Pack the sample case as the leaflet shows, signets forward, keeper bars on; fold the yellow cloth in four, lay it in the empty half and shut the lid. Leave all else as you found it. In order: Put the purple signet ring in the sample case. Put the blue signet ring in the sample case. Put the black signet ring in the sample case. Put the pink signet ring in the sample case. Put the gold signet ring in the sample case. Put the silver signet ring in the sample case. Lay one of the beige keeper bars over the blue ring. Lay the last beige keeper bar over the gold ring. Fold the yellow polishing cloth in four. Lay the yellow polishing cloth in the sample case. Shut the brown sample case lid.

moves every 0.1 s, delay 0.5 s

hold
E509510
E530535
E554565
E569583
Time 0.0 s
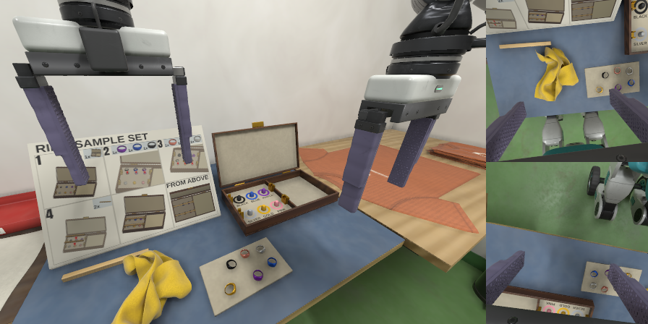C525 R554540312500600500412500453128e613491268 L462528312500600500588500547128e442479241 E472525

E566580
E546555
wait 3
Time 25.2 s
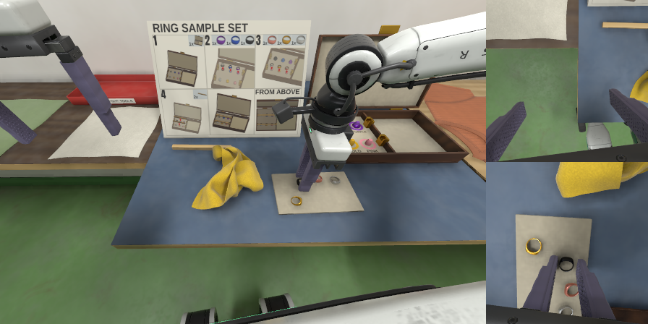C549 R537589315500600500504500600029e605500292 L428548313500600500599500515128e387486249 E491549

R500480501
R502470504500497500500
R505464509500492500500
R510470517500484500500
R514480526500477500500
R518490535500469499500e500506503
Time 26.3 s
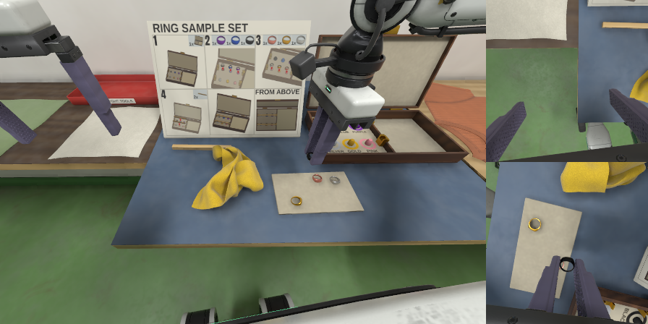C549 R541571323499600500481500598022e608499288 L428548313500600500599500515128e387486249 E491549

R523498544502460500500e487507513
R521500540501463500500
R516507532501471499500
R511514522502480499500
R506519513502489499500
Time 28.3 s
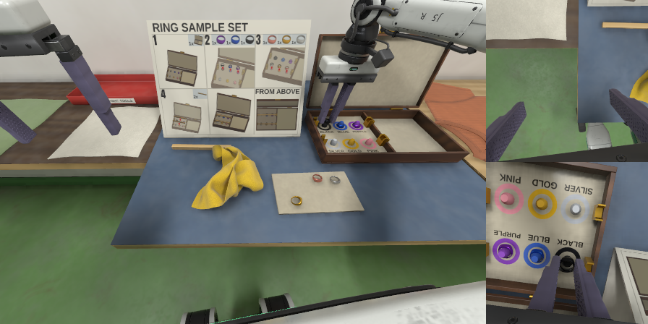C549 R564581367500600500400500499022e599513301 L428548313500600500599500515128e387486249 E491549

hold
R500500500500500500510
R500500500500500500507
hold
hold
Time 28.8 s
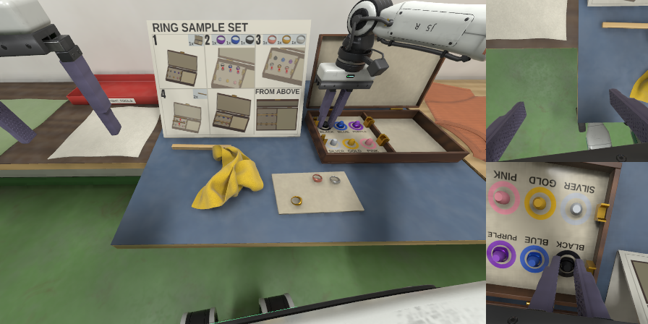C549 R564585367500600500400500499022e600515301 L428548313500600500599500515128e387486249 E491549

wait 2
R500498500
R500489500
R500478499
R498468495
R495465488e501482494
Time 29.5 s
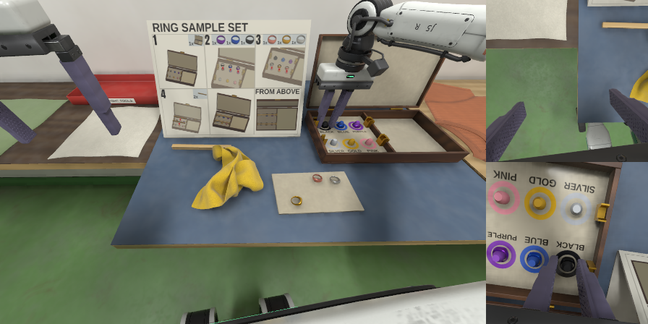C549 R564585367500600500400500499029e600514301 L428548313500600500599500515128e387486249 E491549

R490476473
R485491458
R482500448
R479503443
R478504441e516497484
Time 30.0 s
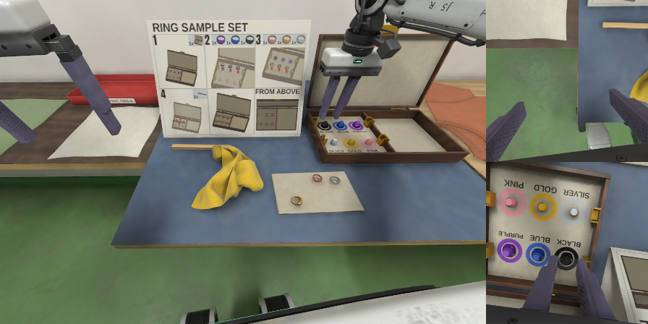C549 R564574365500600500400500499029e600511300 L428548313500600500599500515128e387486249 E491549

R479506443499499500500e512497487
R482512449e509500491
R485519459e505503496
R490522475e503506500
R496522489e501507502
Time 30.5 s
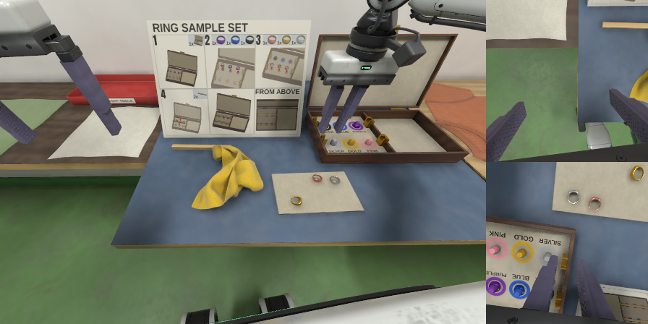C549 R554571340500600501400500499029e610507291 L428548313500600500599500515128e387486249 E491549

R499514497
hold
hold
R500508500500502500500
R500515500500504500500
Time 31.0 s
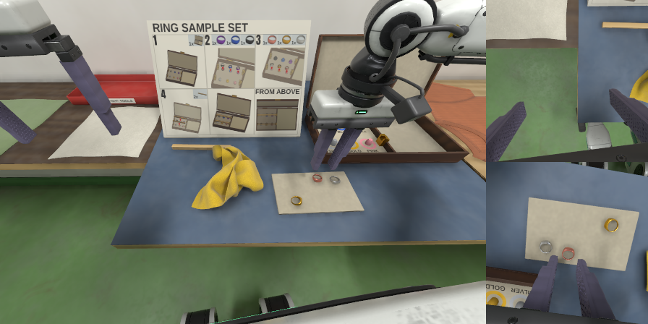C549 R547579319501600501400501498029e614507287 L428548313500600500599500515128e387486249 E491549

R500516500499504500500
R500514500
R500508500
hold
hold
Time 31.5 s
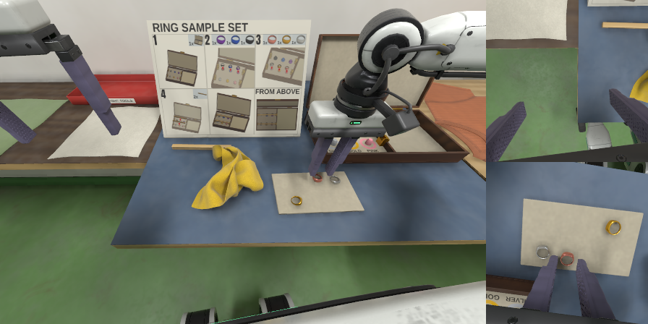C549 R547584319501600500400501500029e614509287 L428548313500600500599500515128e387486249 E491549

R500500500501500500489
hold
hold
hold
hold
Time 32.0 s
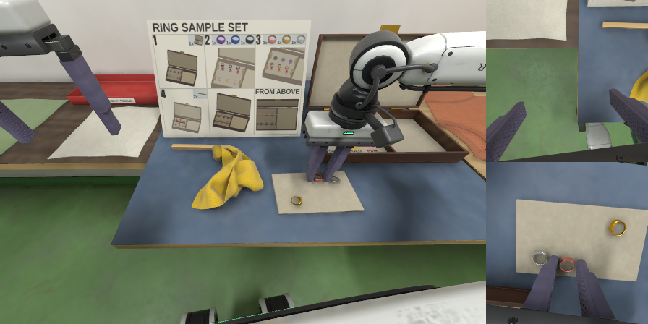C549 R547588319500600499400500503029e614511288 L428548313500600500599500515128e387486249 E491549

hold
R500498500500500500495
R500488500
R501477501
R508466505
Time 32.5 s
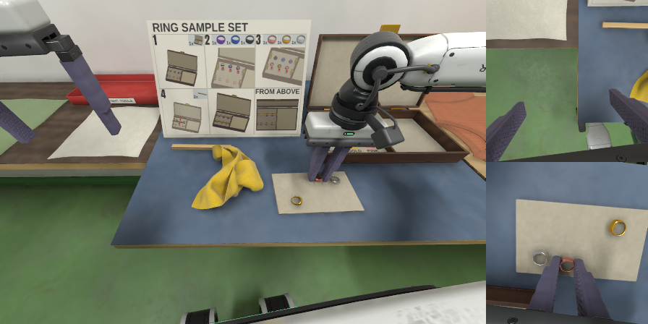C549 R547588319500600500400500503022e614511288 L428548313500600500599500515128e387486249 E491549

R517461511e506490489
R530470519499499500500e509495487
R540483526
R545492530
R547495531501499499500
R548496531
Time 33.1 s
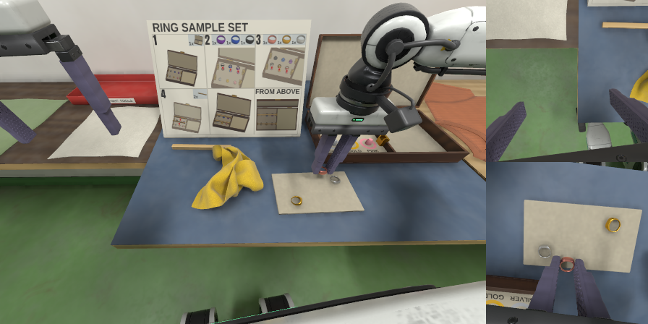C549 R548579320500600501400500503022e615509286 L428548313500600500599500515128e387486249 E491549

R547498530500499499500e503503497
R542505527500499499500e501502500
R534512523
R521519514
R509521507
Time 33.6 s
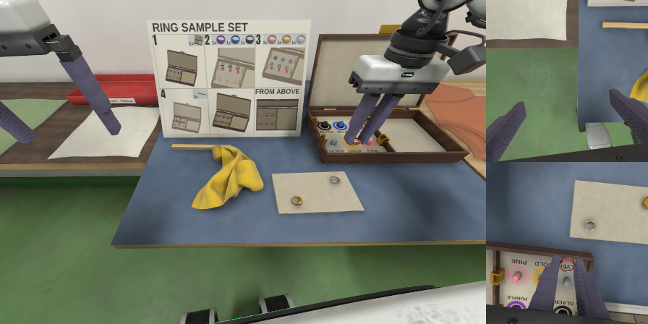C549 R572569335499600500400499501022e622512279 L428548313500600500599500515128e387486249 E491549

R503514503
hold
hold
hold
R499507500
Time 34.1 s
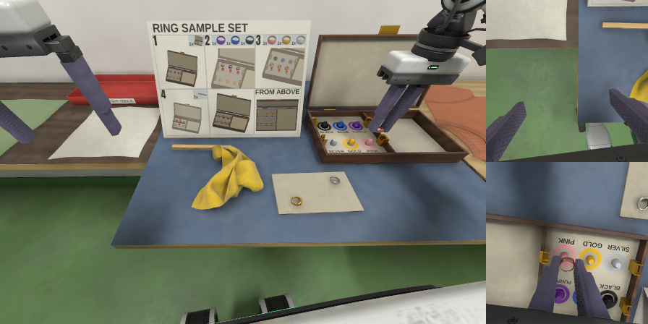C549 R589574346500600499400500500022e622515280 L428548313500600500599500515128e387486249 E491549

R500514499
R500515499
R500512500
R500511500
R500510500
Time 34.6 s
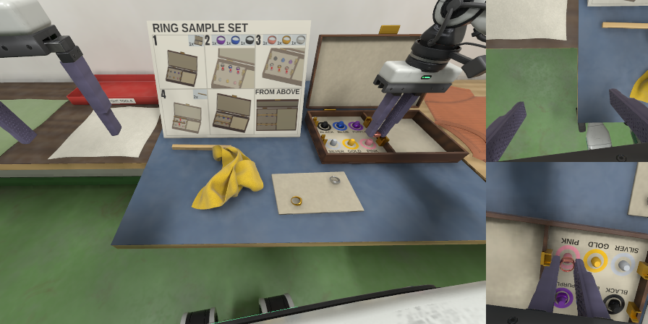C549 R590577347500600500400500500022e623515280 L428548313500600500599500515128e387486249 E491549

hold
R500501500
hold
hold
R500500500500500500510
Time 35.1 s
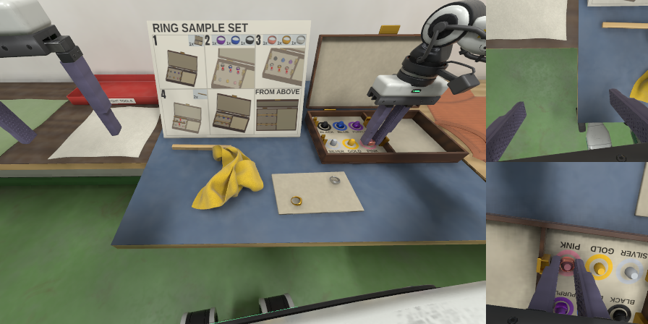C549 R590585347500600500400500500022e623518280 L428548313500600500599500515128e387486249 E491549

R500500500500500500507
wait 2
R501494500
R500484500
R497474499500498500500
R494467496500496500500e497487499
R486470490500492500500
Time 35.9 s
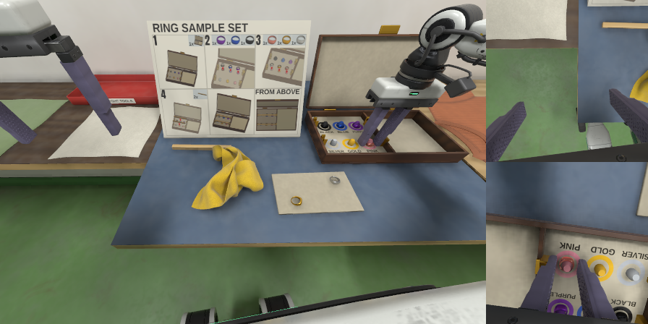C549 R590585347500600500400500500031e623518280 L428548313500600500599500515128e387486249 E491549

R474481481500485500500
R464493473500478500500
R457500467500474500500
R453503464499472500500e496494503
R451503464499471500500e492491507
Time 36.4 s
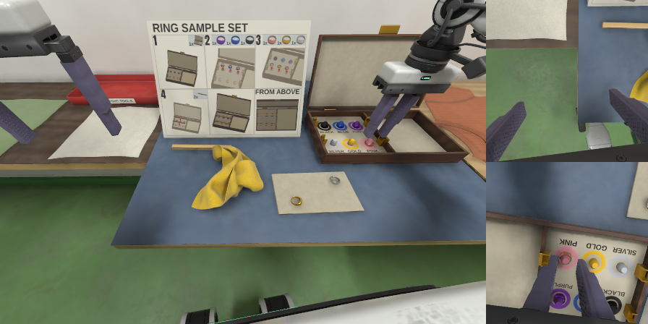C549 R588573345500600500400500495029e623513279 L428548313500600500599500515128e387486249 E491549

R451503464499471500500e489492511
R451503463499470501500e486491513
R451504464499470501500e482489516
R451504464499471501500e477487519
R455508467499474501500
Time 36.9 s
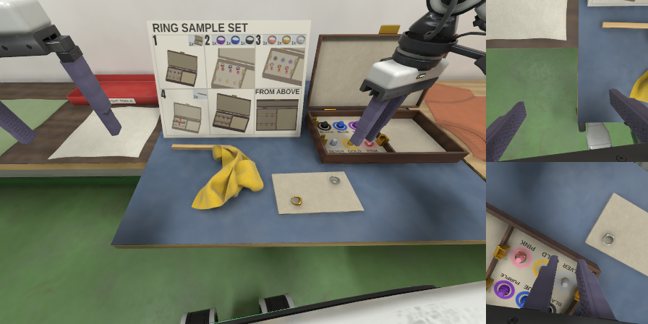C549 R569570331501600501410501457029e622512279 L428548313500600500599500515128e387486249 E491549

R463515473499479501500
R475520482499485501500
R487522491
R495517497500498501500
R498508499500499501500
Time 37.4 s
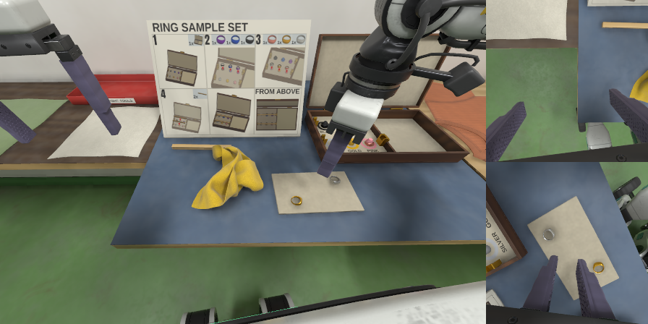C549 R542572311501600501446501416029e613505287 L428548313500600500599500515128e387486249 E491549

hold
hold
hold
R501507501500499500500
R501515501500498500500e500504502
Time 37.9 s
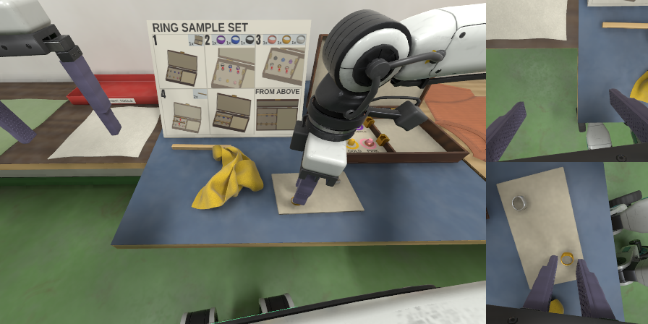C549 R531581303501600500467501406029e604506295 L428548313500600500599500515128e387486249 E491549

R500516500
R499513500
R500508500
hold
hold
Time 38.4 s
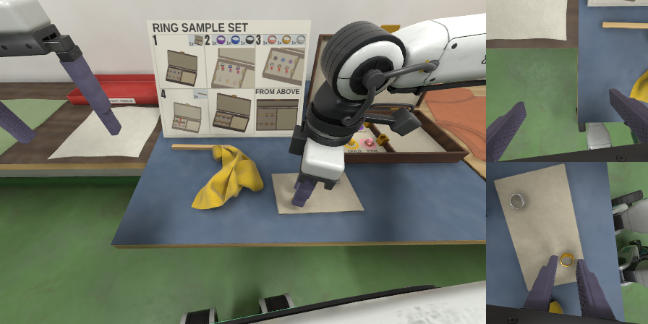C549 R531584303500600500469500405029e605507295 L428548313500600500599500515128e387486249 E491549

hold
R500500500500500500489
hold
hold
hold
R500493500
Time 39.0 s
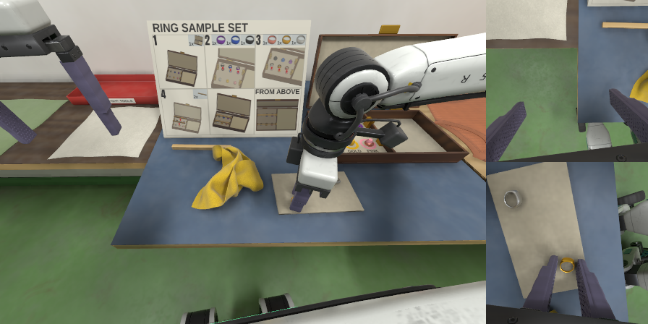C549 R531589303500600500469500405029e604509296 L428548313500600500599500515128e387486249 E491549

R500482500500500500495
R503471504500502500500
R510463509500507500500e509487487
R520466518500515500500e514490483
R530477528500523500500
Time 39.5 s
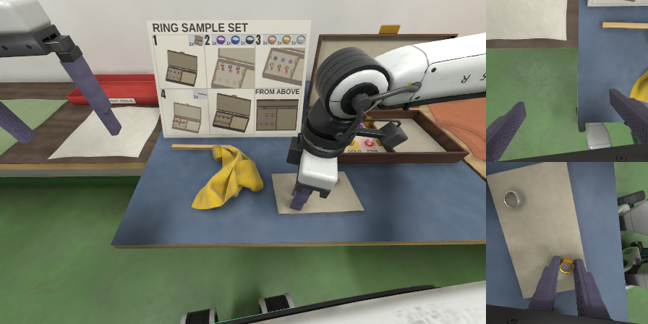C549 R531588303500600500469500405022e604509296 L428548313500600500599500515128e387486249 E491549

R537488535499529500500
R541494538500532499500
R542497540501533499500
R543497540501533499500e510505491
R543497540500533499500e506502494
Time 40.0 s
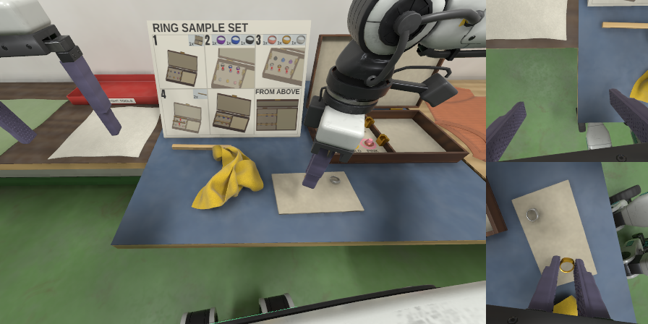C549 R537572309500600501454500411022e609504290 L428548313500600500599500515128e387486250 E491549

R542497540500533499500e502501498
R539502537501530499500e500502501
R534509532501526498500
R524516523501519499500
R512521512501509499500
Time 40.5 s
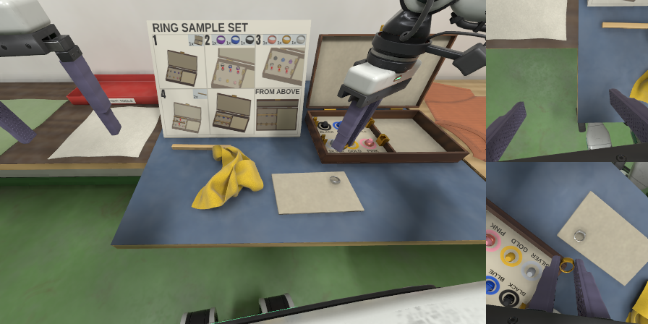C549 R559569329499600499412499453022e618509283 L428548313500600500599500515128e387486249 E491549

R504518505501503499500
R501509501
hold
hold
hold
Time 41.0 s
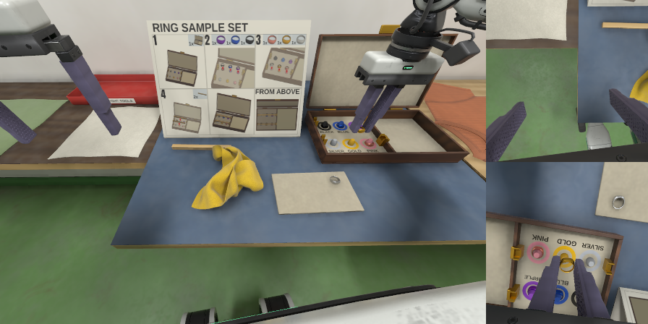C549 R577573346500600499400500498022e618511283 L428548313500600500599500515128e387486249 E491549

R499505501
R499511500
R500512500
R500511500
R500509500
R500508500
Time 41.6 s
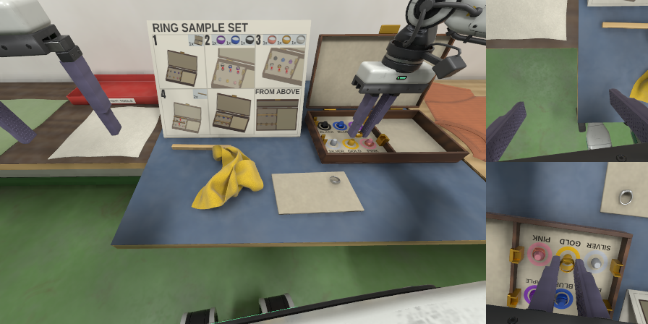C549 R577577346500600500400500499022e619512284 L428548313500600500599500515128e387486249 E491549

R500508500
R500507500
R500504500
hold
hold
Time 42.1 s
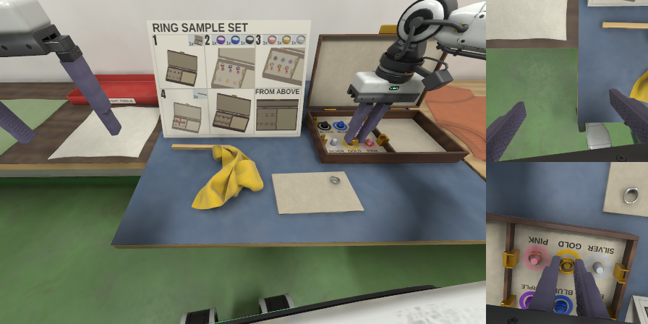C549 R577582346500600500400500499022e619514284 L428548313500600500599500515128e387486249 E491549

R500500500500500500510
R500500500500500500507
hold
hold
R500498500
R500489500
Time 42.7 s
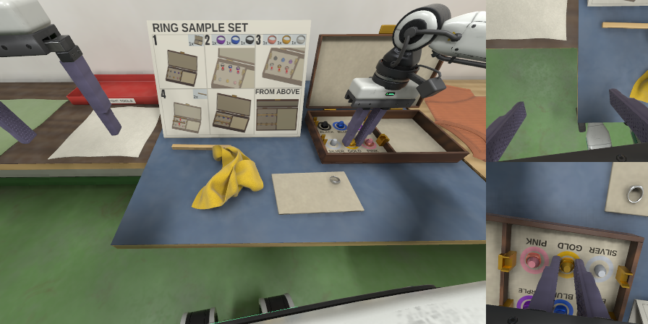C549 R577585346500600500400500499022e619515284 L428548313500600500599500515128e387486249 E491549

R500478499
R497469496e498487497
R493466491500498500500
R485477478500495500500
R477491466500492500500
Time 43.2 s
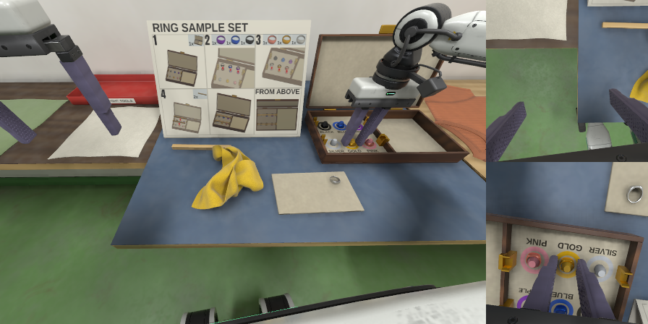C549 R577583346500600500400500499029e619515284 L428548313500600500599500515128e387486249 E491549

R472500458499490500500
R469506454499490500500
R471514458499491500500e504499495
R477520466499493501500
R486523479499495501500
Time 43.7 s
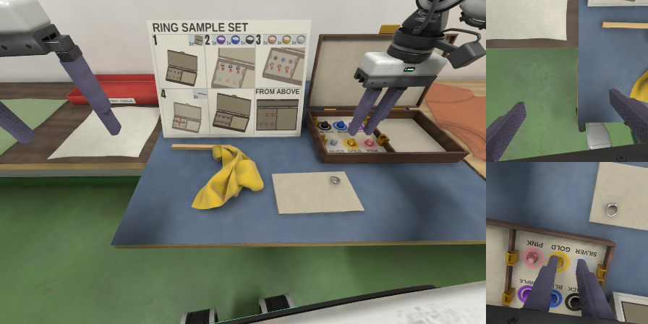C549 R572570339500600500400500494029e620510282 L428548313500600500599500515128e387486249 E491549

R494522491
R499513498
hold
hold
hold
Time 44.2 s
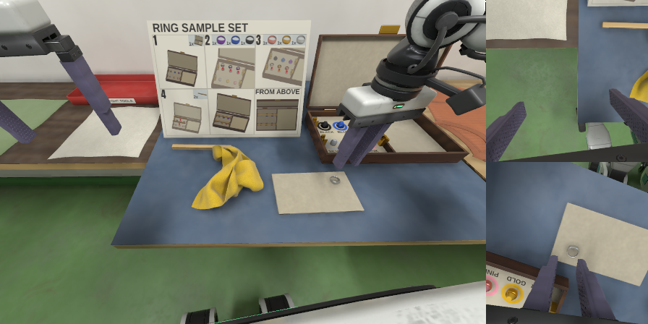C549 R558577318501600500402501478029e622511279 L428548313500600500599500515128e387486249 E491549

R499508501500504500500
R499515501500508500500
R499516500500506500500
R499513500500503500500
R500508499
hold
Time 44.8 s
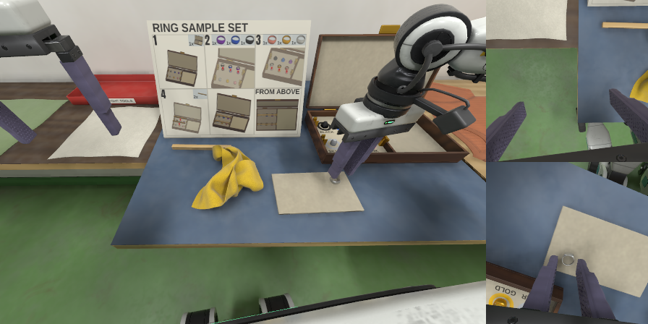C549 R557581317500600500403500477029e622513279 L428548313500600500599500515128e387486249 E491549

R500500500
hold
R500500500500500500489
R500500500
hold
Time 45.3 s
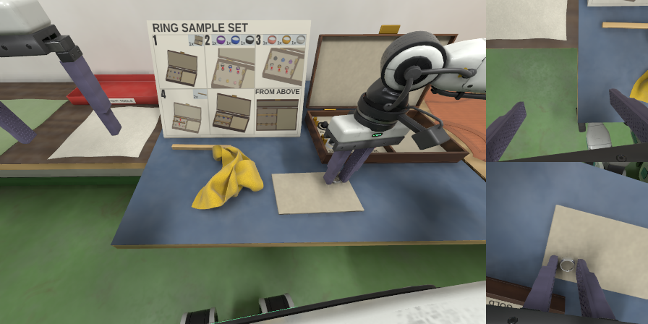C549 R557588317500600500401500486029e622515280 L428548313500600500599500515128e387486249 E491549

hold
hold
hold
R500498500500500500495
R500491500
R500481501
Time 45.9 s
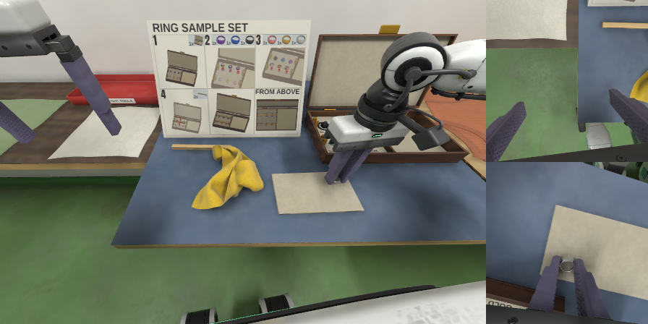C549 R557588317500600500401500486022e622515280 L428548313500600500599500515128e387486249 E491549

R501469506500501500500e498488498
R503463513500502500500e495485500
R507468524500503500500e492487504
R510477536500505499500
R511486543500506499500
R511494545500506500500
R510505539501505500500
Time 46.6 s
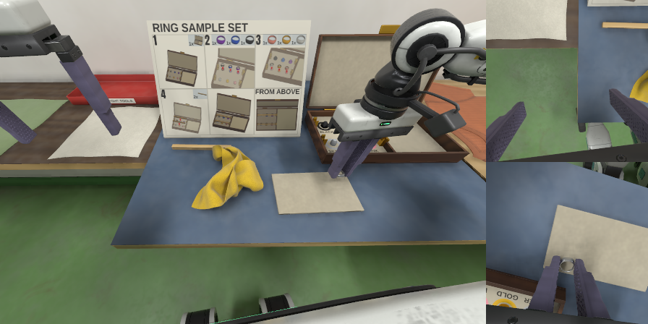C549 R557580318500600500401500486022e622512280 L428548313500600500599500515128e387486249 E491549

R508514530501504499500
R505519518
R502518508501501500500
R501511502
hold
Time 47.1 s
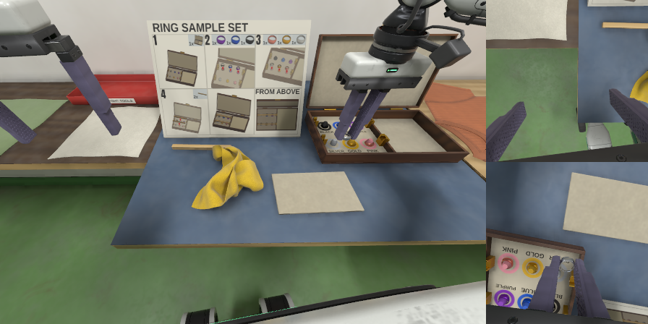C549 R562569337500600499400500495022e615508285 L428548313500600500599500515128e387486249 E491549

hold
hold
R500506500e500498499
R500511500
R500512500
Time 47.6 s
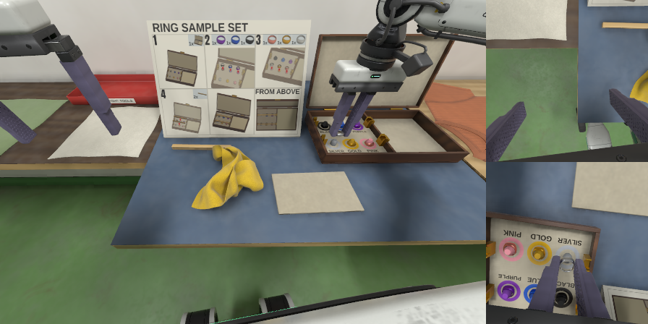C549 R565576346500600499400500499022e613510289 L428548313500600500599500515128e387486249 E491549

R500511500
R500509500
R500508500
R500508500
R500507500
